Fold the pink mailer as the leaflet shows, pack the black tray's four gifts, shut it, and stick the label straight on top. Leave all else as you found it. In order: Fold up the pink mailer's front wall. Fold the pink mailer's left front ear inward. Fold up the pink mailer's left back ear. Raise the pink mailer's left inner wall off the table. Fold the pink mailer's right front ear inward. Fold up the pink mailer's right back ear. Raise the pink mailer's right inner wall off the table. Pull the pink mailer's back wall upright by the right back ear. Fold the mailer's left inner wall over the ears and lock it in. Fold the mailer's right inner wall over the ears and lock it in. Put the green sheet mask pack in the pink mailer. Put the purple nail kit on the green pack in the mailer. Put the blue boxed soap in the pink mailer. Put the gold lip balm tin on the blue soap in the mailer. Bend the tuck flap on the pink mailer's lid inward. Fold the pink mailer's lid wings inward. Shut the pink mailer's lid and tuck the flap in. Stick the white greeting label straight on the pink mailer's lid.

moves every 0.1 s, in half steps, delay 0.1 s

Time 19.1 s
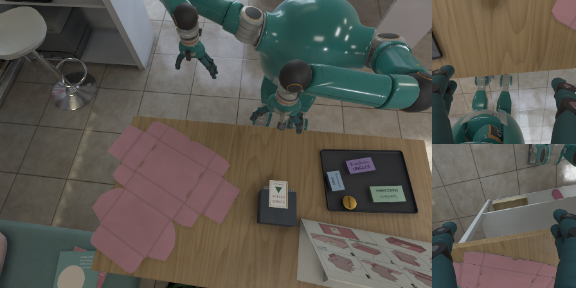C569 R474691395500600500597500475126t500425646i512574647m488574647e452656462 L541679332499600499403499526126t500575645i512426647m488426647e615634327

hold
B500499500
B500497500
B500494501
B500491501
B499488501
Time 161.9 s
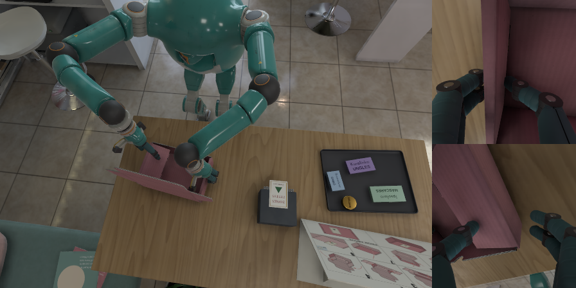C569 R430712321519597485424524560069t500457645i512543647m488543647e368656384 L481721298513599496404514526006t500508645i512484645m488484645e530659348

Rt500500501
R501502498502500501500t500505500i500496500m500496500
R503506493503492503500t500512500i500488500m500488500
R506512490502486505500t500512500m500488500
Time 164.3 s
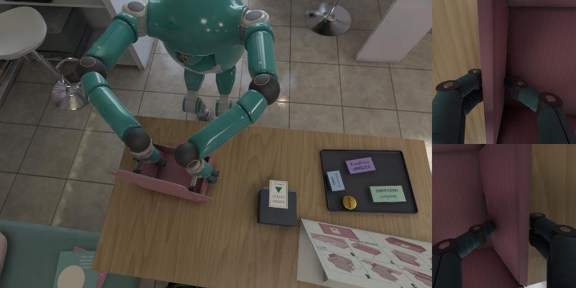C569 R431722313489599503404488527027t500480644i512523646m488524646e393660371 L481721298514599496404514526006t500507644i512484645m488484645e530659348

R503504499499500502500t500499500i500496499m500496499
R501506498502500507500t500508497i500490497m500490497
R501504498502500512500t500512496i500489497m500489497
R500504500501500509500t500512496i500489497m500489497
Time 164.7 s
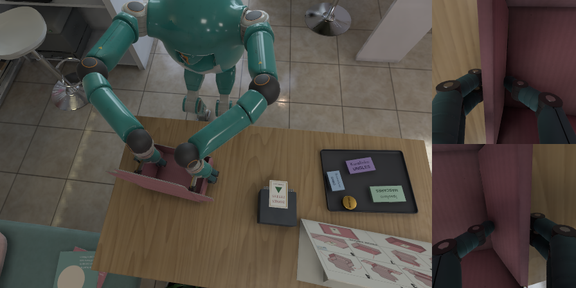C569 R430722313485599504405485527025t500480644i512522645m488522645e394660370 L481721298514599496404514526006t500507644i512484645m488484645e530659348

R500500500t500510497i500488497m500488497
R497500501500500496500t500511497i500488497m500488497
R496498500499500491500t500512496i500488497m500488497
R493498502496500488500t500514495i500487496m500487496
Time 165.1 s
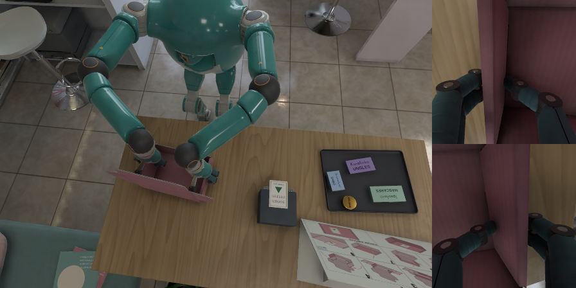C569 R430722313485599504405484527020t500482644i512519645m488520645e395659370 L481721298514599496404514526006t500507644i512484645m488484645e530659348

R490498503495500485500t500516494i500487496m500487496
R488498502496500483500t500518493i500487496m500487496
R488498502496500483500t500520492
Rt500522491i500488496m500488496
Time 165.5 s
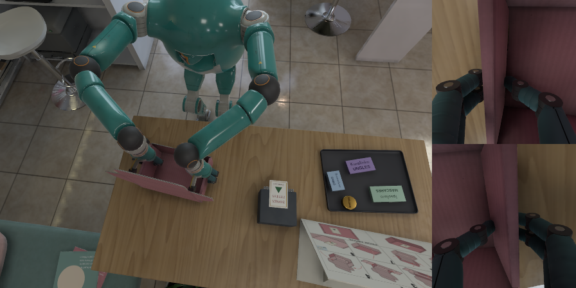C569 R428722313496600501404496527018t500481645i512516645m488516645e387660373 L481721298513599496404514526006t500507645i512484645m488484645e530659348

R496498500500500496500t500523490i500488496m500488496 Lt500496499i500504499m500502500
Rt500522490i500487496m500487496
Rt500521490i500486496m500486496
Rt500519490i500486495m500486495
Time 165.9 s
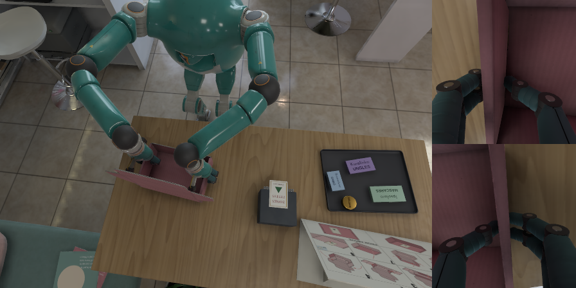C569 R427722314500600500404500527004t500490643i512511644m488512644e384660374 L481721298513599496404514526006t500507645i512484645m488484646e530659348

R503500499i500486495m500486495
Rt500513494i500490497m500490497
Rt500509496i500493498m500493498
R503502499500500504500t500507497i500495499m500495499
R503502499504500512500t500505498i500497499m500497499
R505504498504500517500t500504499m500498500
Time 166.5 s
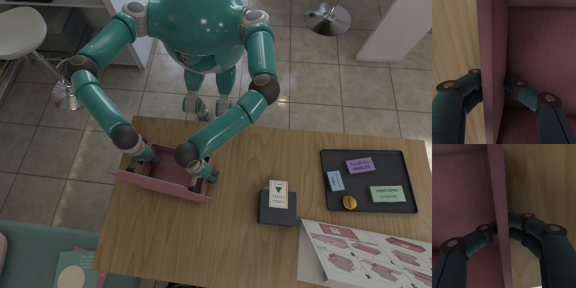C569 R428722314498600500404498527005t500489643i512511645m488512645e385660373 L481721298514599496404514526006t500507645i512484646m488484646e530659348

R505506498503500519500t500503499i500498500
R503506499503500514500t500502499
R501508498m500497499
R500508500i500496499m500496499
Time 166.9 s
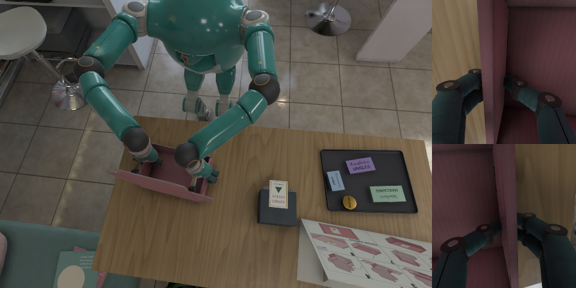C569 R428722313486599503405486527006t500489643i512512646m488513645e392660371 L481721298514599496404514526006t500507645i512484646m488484646e530659348

Rt500502500
hold
hold
hold
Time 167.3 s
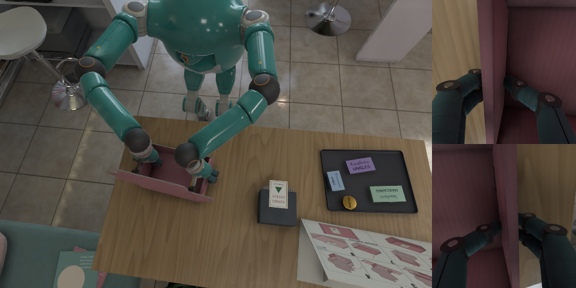C569 R428723313486599503405485527006t500490644i512512646m488513646e392660371 L481721298514599496404514526006t500507645i512484646m488484646e530659348

R510506502500498500500 L511504504
R524506505500496500500 L525504512500498500500
R542506508501494498500t500501500 L544502520500494500500
R554506511501492498500 L557502525500490500500
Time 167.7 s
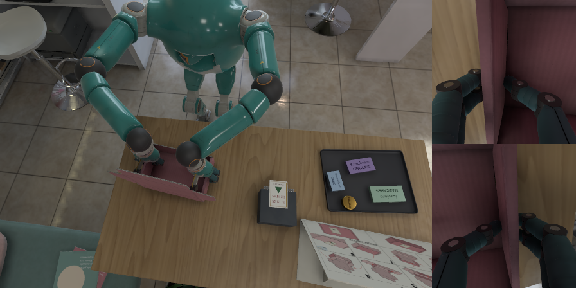C569 R430723314486599503404485526006t500490644i512512646m488513646e393660371 L483721299514599496404514526006t500507645i512484646m488484646e533658349

R560506511500492500500e535492494 L562502527500490500500
R559504513502492501500e539492494 L564502530502492501500
R559504513502490501500e537502493 L564502530502492501500
R558504512500490500500t500503499i500496499e538504491 L561502526500490500500
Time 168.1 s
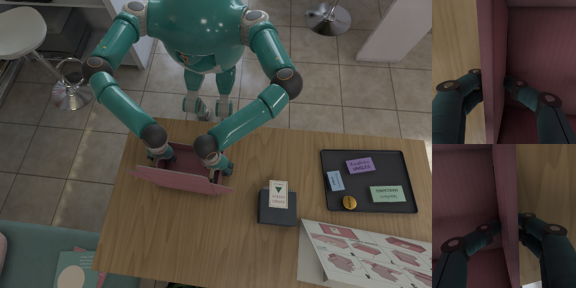C569 R442723316486599502403485520006t500489644i512512646m488513646e400658369 L496721305513599497403514519006t500507645i512484646m488484646e548656351

R546504508500494500500 L548502521
R532504506500496500500 L533502515501496498500
R516504504 L517502507
hold
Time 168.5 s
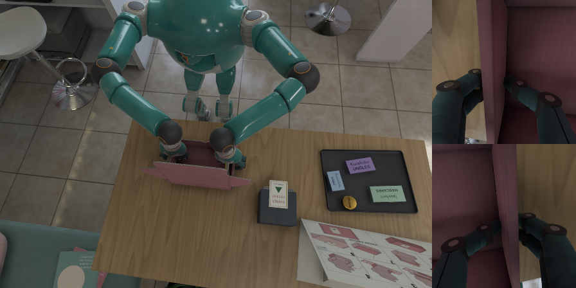C569 R452723318485599502402485515006t500489644i512512646m488513646e407659368 L507721310514599497402514514006t500507645i512484646m488484646e559655355

hold
R500502500500498494500t500502499i500497499m500497499 L501500498502496507500
R500500500499494487500t500501500i500499500m500499500 L503498499502494512500t500499500i500501500m500501500
R498500499498496484500t500499500i500501500m500501500 L503496499502498516500t500501500i500499500m500499500
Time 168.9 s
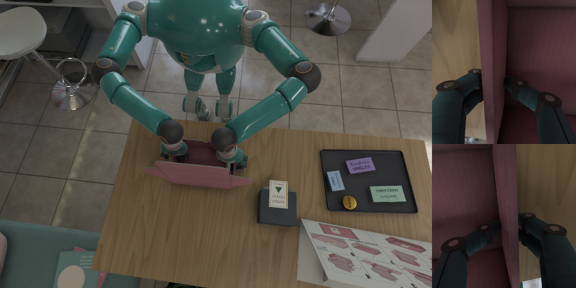C569 R452723318487599501402487514006t500489644i512512646m488513646e406659368 L507721310512599498402512513006t500507645i512484646m488484646e560655355

R496500500498498484500t500498500i500502500m500502500 L501496498502500518500t500502500i500498500m500498500
R497498501499500487500t500497500i500503500m500504500 L501494498501500513500t500503500i500496500m500497500
R498492499t500496500i500505500m500505500 L500490500502500507500t500504500i500495500m500495500
R499472497497500497500t500491500i500508500m500507500 L500472500497500503500t500514500i500492500m500492500
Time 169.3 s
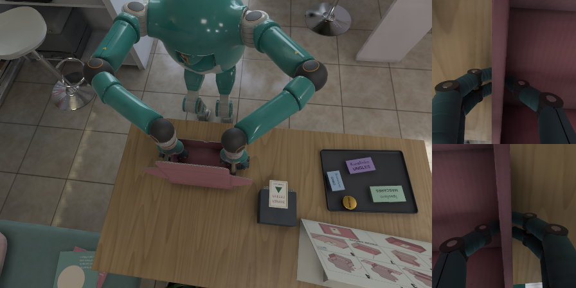C569 R453722318498600500401498512010t500487644i512514646m488514646e399660369 L507720310501600499401501512010t500509645i512482646m488482646e565656357

R501450496494500500500t500491501m500506501 L502452501493500502500i500496500m500495500
R503442497493500502500 L502440501493500502500i500499501m500499501
R503442497491500501500 L500442500493500502500e502468512
R510448496493500502500 L493446502494500500500e496470509
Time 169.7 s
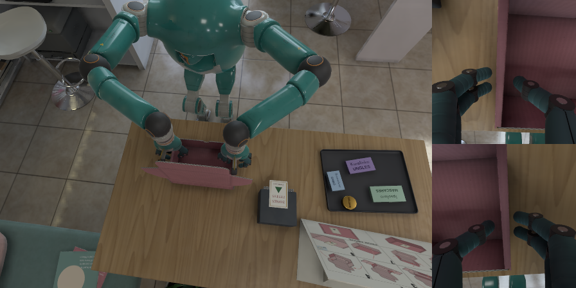C569 R453713318499600496401499512026t500478645i512521646m488521646e399655370 L508711310499600496401500512029t500522645i512476646m488476646e566653359

R519454495493500502500i500501500m500501500 L484454502494500500500i500501500m500501500
R526476495 L478474502
R523492496 L476492501
R514502497 L482500502
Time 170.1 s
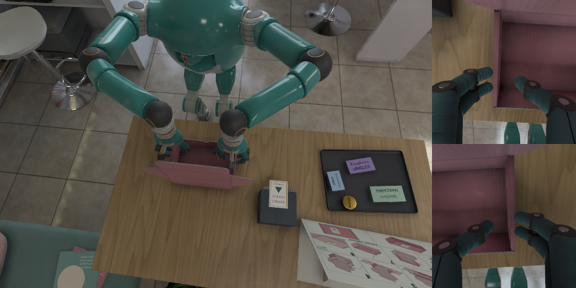C569 R456704316498600491401499512028t500477645i512522646m488522647e402650371 L505702310499600492401500512029t500523645i512477647m488477647e565648360

hold
R502500501
hold
hold
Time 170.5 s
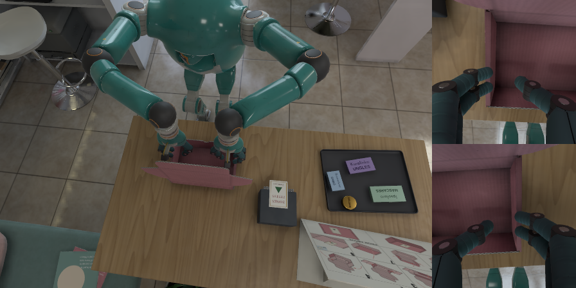C569 R458704316498600491401499512028t500477645i512522646m488522647e404651371 L502702310499600492401500512029t500523645i512477647m488477647e563648359

hold
R500510500 L503514499
R502520501 L505524498
R501522498 L504522500
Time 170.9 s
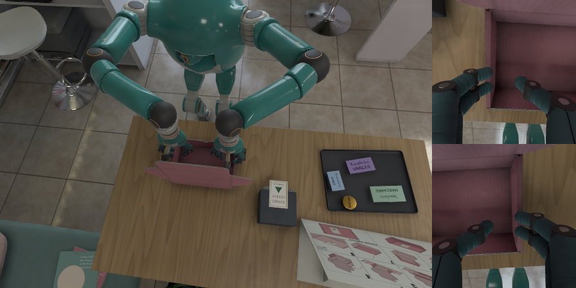C569 R458705316498600491401499512028t500477645i512522646m488522647e404651371 L503704310499600492401500512029t500523645i512477647m488477647e563649359

R501516498 L502514501
R500510500 L500514500
R500508500 L500514500500500500500
R500508500m500502501 L498514499
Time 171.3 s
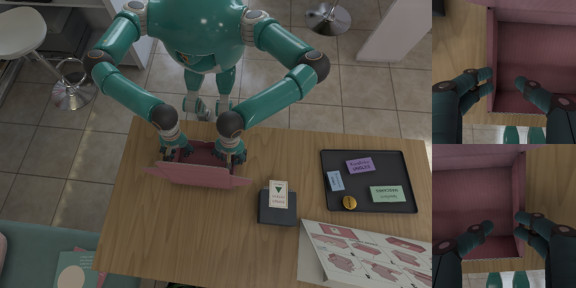C569 R459708316498600491401499512027t500477645i512522646m488521646e404652370 L503705310499600491401500512028t500523645i512477647m488479645e564650359

L498514499m500498502
R498506499
R498502499m500504501 L500510500m500498503
R498490499m500504502 L500496500
R498476499m500505502 L500484500m500497503
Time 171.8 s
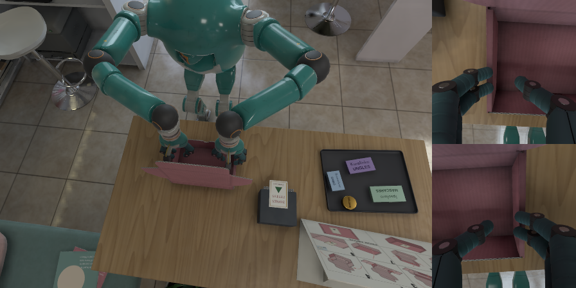C569 R459708316498600491401499512027t500477645i512522646m488520646e404652370 L503705310500600491401501512028t500523645i512477647m488478645e564650359

R500478500m500502501 L500484500
Rm500499499 L500492500m500501499
hold
hold
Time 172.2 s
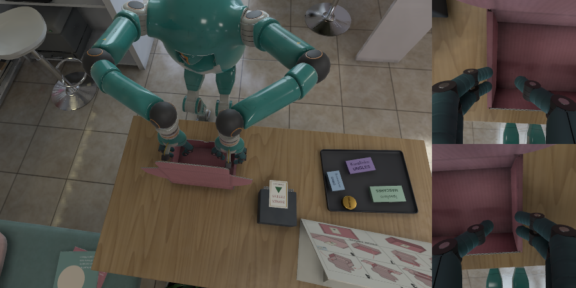C569 R458704316498600491401499512029t500477645i512522646m488524647e404651371 L503703310499600491401500512030t500523645i512477647m488476648e564649359

R500510500 L500510500
R500520500 L500520500
R498520499 L500520500
R500514500 L500514500
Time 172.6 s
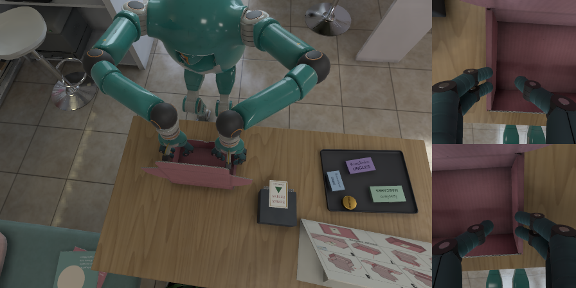C569 R458707316498600491401499512028t500477645i512522646m488523646e404652371 L503705310499600491401500512029t500523645i512477647m488478647e564650359

R500512500 L500516500
R501512498m500501501 L498518499
R499510497m500502502 Lm500498502
Ri500500501m500503502
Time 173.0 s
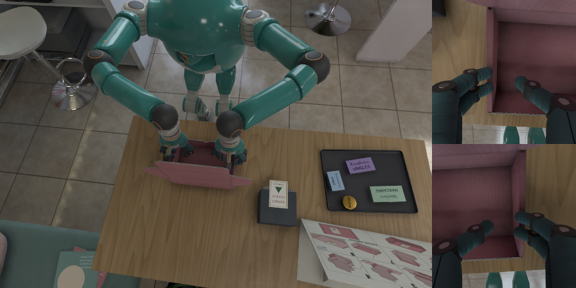C569 R459708316498600491401499512027t500477645i512522646m488520645e404653370 L503705310500600491401501512028t500523645i512477647m488478645e564650359

Rm500504502
Ri500501501m500506502 Lm500498503
hold
R496502499m500507503
R494498498i500502501 Lm500497504
R492498499m500508502
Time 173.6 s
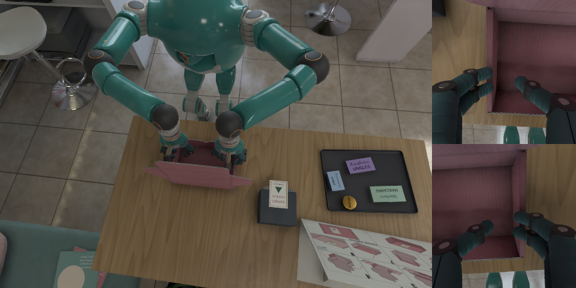C569 R459708316498600491401499512026t500477645i512522647m488519646e404653370 L503705310500600491401501512029t500523645i512477647m488478645e564650359

R490502498i500501500m500508502
R492510499m500509502
R494514498
R494518498m500511502 Lm500496503
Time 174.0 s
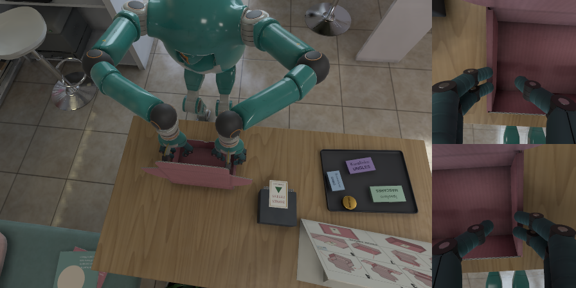C569 R458707316499600491401500512026t500477645i512522647m488519646e403652370 L503705310500600491401501512028t500523645i512477647m488478646e564650359

R494522498
Rm500512503
Ri500503501m500513504
Rm500514504
